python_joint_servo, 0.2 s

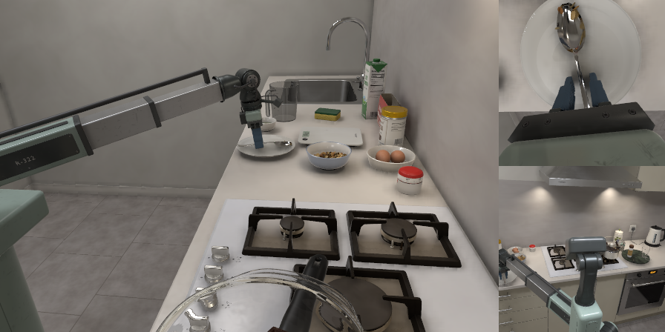R joints -34 100 180 187 -3 -92 -155, 786 487 21, 14 2 -99, 15 -99 0, 30. Camera 951 -730 502, -15 90 -42, 99 14 -4
arm.servo_j([-0.598, 1.739, 0.180, 0.187, -0.056, -1.612, -2.697])
arm.gripper.move(0.030)

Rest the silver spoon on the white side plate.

arm.servo_j([-0.599, 1.755, 0.179, 0.187, -0.056, -1.629, -2.697])
arm.gripper.move(0.033)
